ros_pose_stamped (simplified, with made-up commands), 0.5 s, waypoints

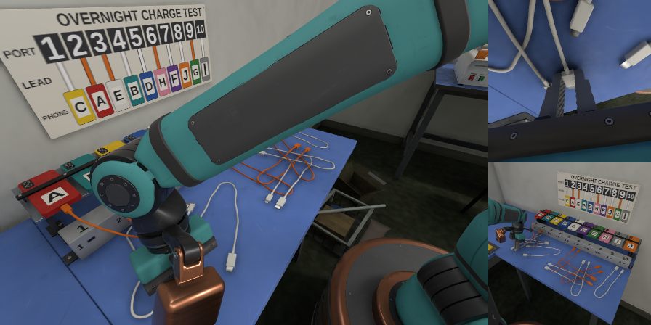R 620 70 16, -22 22 -95, -72 -69 1, 15. Camera 526 227 403, 4 -80 -59, -100 -4 -2
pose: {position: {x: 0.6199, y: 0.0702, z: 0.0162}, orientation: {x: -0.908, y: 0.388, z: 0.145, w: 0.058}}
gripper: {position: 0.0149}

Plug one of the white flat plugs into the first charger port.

pose: {position: {x: 0.6528, y: 0.0670, z: 0.0644}, orientation: {x: -0.793, y: 0.588, z: 0.131, w: 0.092}}
gripper: {position: 0.0000}
